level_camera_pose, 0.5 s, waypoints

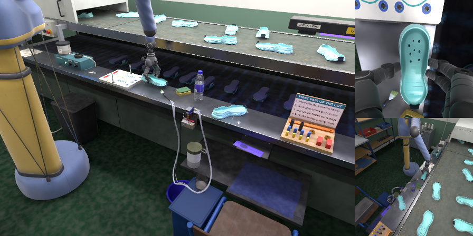R -191 757 1699, -1 100 0, 53 1 85, 58, tips 0 -41 170, 15 39 172, -15 39 172. Base. Camera 1562, 0 55 83, 100 -1 0
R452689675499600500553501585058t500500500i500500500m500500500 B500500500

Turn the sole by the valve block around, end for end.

R452696676499600500553500585043t500505499i500496499m500496498
